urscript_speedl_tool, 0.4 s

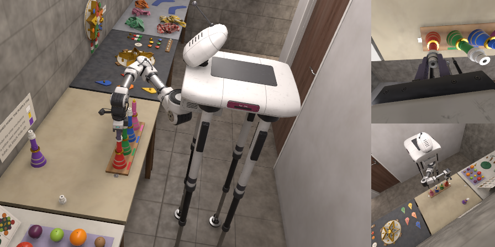R -207 1070 1150, 0 100 0, -7 0 100, 23. Base. Camera 1301, 8 63 77, 99 -12 0

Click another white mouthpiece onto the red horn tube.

speedl(in_tool([0.001, 0.000, 0.006, 0.00, 0.00, 0.00]), a=5)
rq_move(139)
set_base([0.000, 0.000, 0.000])
